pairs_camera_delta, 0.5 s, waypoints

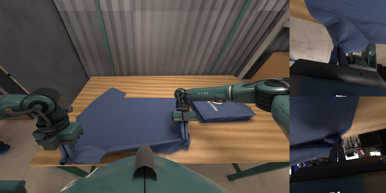R 196 195 485, 0 99 -16, 100 0 1, 4. L -261 201 344, 1 91 42, 100 -1 1, 6. Base. Head 0 43. Camera 1329, 0 -73 -68

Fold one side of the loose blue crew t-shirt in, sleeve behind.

R: position x=+0 y=+0 z=+0 grip=+1 | L: position x=-2 y=-14 z=+17 rotation rx=-1.9 ry=+0.0 rz=+0.0 grip=+1 | base forward=+0 left=+0 turn_left=+0.0
